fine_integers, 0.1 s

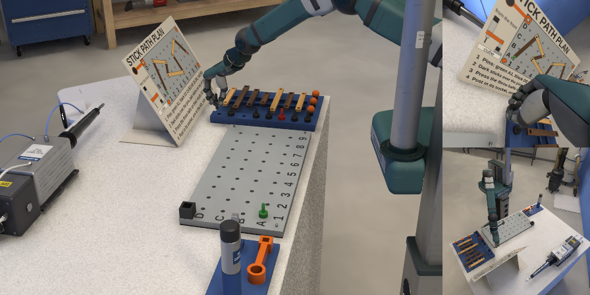R 505 590 1003, 1 1 -100, 62 79 1, 13, tips 15 32 124, 23 59 126, 6 61 125. Base. Camera -1160 471 1774, 87 6 -49, 5 -100 -4
50461,58988,100300,10204,29645,157,1270,1478,3191,12428,2349,5859,12607,588,6063,12486,0,0,0

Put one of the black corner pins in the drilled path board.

44861,59045,100396,9312,29983,29,31,1849,5837,11346,2113,4540,12084,547,4896,11941,2,0,-3
